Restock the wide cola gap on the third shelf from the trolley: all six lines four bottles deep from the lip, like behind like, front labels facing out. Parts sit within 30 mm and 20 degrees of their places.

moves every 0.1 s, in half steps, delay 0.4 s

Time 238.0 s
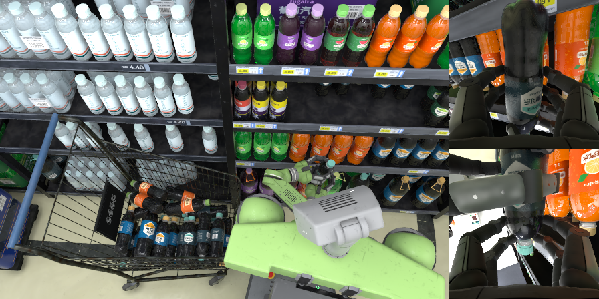C562 R588881424593522529473489596053t518467646i518537646m482523646r482481646e574844347 L587902427537513592409485539056t519535646i518463646m482464646r482534646e505869327

Li502551478m502550477r502452478
Li502551478m502550477r502452478
L501496498i502551478m502550477r502452478
Li502551478m502550477r502452478
Li502551478m502550477r502452478
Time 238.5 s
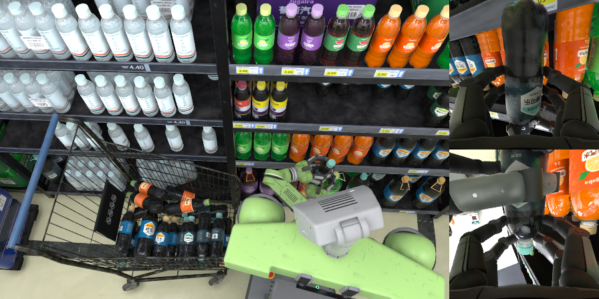C562 R588880424593522529473489596053t518467646i518537646m482523646r482481646e575844347 L588902427537513592409485539056t518535646i518463646m482464646r482534646e505869327

Li502551478m502550477r502452478
L501500496t500469491i502545483m502544483r502457483
Lt500487497i501520496m501520496r501481496
L501500498t500501500i500500501m500500501r500500501
Lt500501500i500499500m500499500r500501500
Lt500501500i500499500m500499500r500501500
Lt500501500i500499500m500499500r500501500
Lt500504500i500497500m500497500r500504500
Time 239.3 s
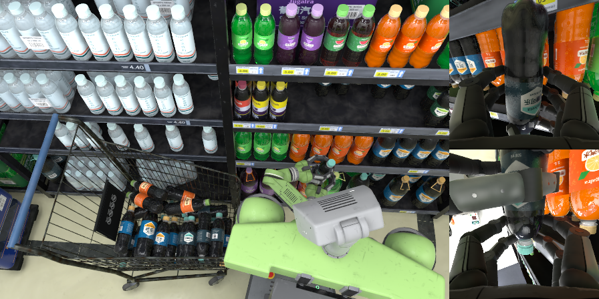C562 R588880424593522529473489596053t518467646i518537646m482523646r482481646e575844347 L588902427537513592409485539059t518537646i518462647m482463646r482536646e505869327

Lt500510501i500491500m500490500r500511500
Lt500514501i500486500m500486500r500515500
Lt500516500i500484500m500483500r500517500
Lt500517500i500483500m500483500r500517500
Lt500517500i500483500m500483500r500518500
Lt500512501i500486500m500486500r500515500
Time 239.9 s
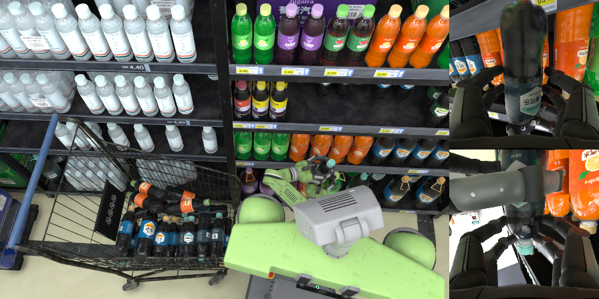C562 R588880424593522529473489596053t518467646i518537646m482523646r482481646e575844347 L588902427537513592409484539070t518543646i518456647m482458647r482542647e505869327

Lt500508500
Lt500505500
Lt500502500m500499500
hold
